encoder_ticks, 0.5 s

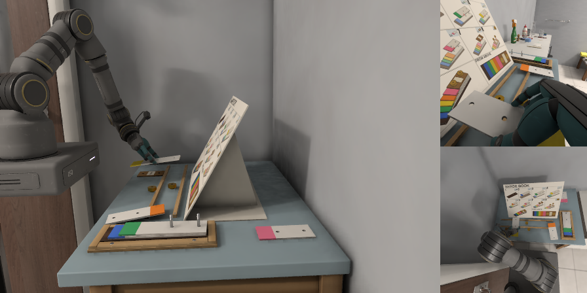R joints -64 39 -2 120 124 -62 32, 348 192 851, 66 0 -75, 0 -100 0, 34, tips 13 7 105, 13 69 105, 5 37 55. Torso joints 557. Base. Camera 531 -842 1101, 3 98 -20, 100 -3 -3
1320,2487,2029,3413,3461,1341,2417,34,13,7,105,13,69,105,5,37,55,557,0,0,2048

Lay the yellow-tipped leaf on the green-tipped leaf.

1321,2475,2030,3418,3463,1335,2411,19,14,29,102,15,47,101,5,38,53,557,0,-3,2048
